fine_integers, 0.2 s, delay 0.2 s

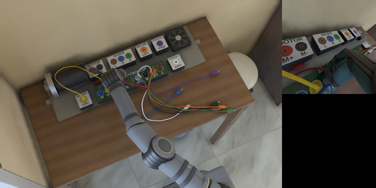R 663 143 41, 8 34 -94, 42 -86 -28, 0, tips 15 32 91, 16 44 92, 5 37 55. Base. Camera 90 265 1424, 32 -13 -94, -41 -91 -1
66334,14339,4132,-27492,-5874,-2163,0,1484,3244,9100,1579,4351,9232,526,3650,5518,0,0,0

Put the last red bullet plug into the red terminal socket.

66217,14130,7668,-27491,-5876,-2170,0,1665,4612,8236,1865,3086,8267,526,3750,5318,-4,3,0
